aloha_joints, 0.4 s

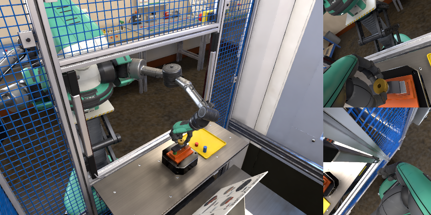R joints 107 58 -32 139 -58 109 -7, 281 -106 378, 18 79 -58, 35 -60 -72, 96, tips 15 -12 123, 21 106 124, 4 106 125, -13 107 122, -28 104 102. L joints 106 34 -99 52 125 -113 -130, 543 253 133, 0 -1 -100, 89 46 -1, 24, tips 16 -27 124, 25 -67 125, 6 -65 125, -10 -42 56, -22 -41 51. Torso joints 192. Base. Camera 1100 -258 821, -67 48 -56, 57 82 2
[1.852, 0.594, -1.736, 0.910, 2.190, -1.972, -2.269, 0.25, 0.016, -0.027, 0.124, 0.025, -0.067, 0.125, 0.006, -0.065, 0.125, -0.010, -0.042, 0.056, -0.022, -0.041, 0.051, 1.863, 1.008, -0.560, 2.428, -1.016, 1.894, -0.127, 1.00, 0.015, -0.012, 0.123, 0.021, 0.106, 0.124, 0.004, 0.106, 0.125, -0.013, 0.107, 0.122, -0.028, 0.104, 0.102, 0.192, 0.000, 0.000, 0.000]

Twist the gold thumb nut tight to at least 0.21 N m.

[1.849, 0.602, -1.731, 0.914, 2.196, -1.959, -2.232, 0.27, 0.016, -0.026, 0.124, 0.025, -0.068, 0.125, 0.006, -0.067, 0.125, -0.010, -0.042, 0.056, -0.021, -0.041, 0.051, 1.862, 1.008, -0.561, 2.427, -1.017, 1.894, -0.127, 1.00, 0.015, -0.012, 0.123, 0.021, 0.106, 0.124, 0.004, 0.106, 0.125, -0.013, 0.107, 0.122, -0.028, 0.104, 0.102, 0.192, 0.000, 0.000, 0.000]
